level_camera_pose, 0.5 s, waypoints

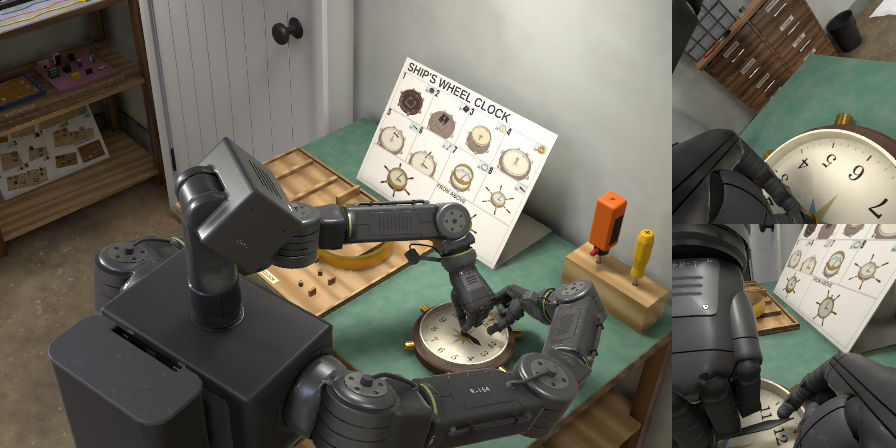R 277 1208 1217, -67 74 -3, -5 0 100, 21, tips 13 16 104, 13 62 105, 5 37 62, -8 34 56, -18 33 50. L 229 1204 1194, 0 100 0, -49 0 87, 0, tips 11 -33 103, 14 -42 104, 6 -37 55, -8 -35 49, -18 -34 45. Base. Camera 2054, 0 63 78, 100 1 0
R569802554433574497495500600021t500500500i500500500m500500500r500500500l500500500 L557801549500600500451500587000t500500500i500500500m500500500r500500500l500500500 B500500500

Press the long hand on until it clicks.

R569799555433574497496500600027t500494500i500506500l500500499 L556798549500600500444500583011t501510501i498486501m499500507r500501505l500501503
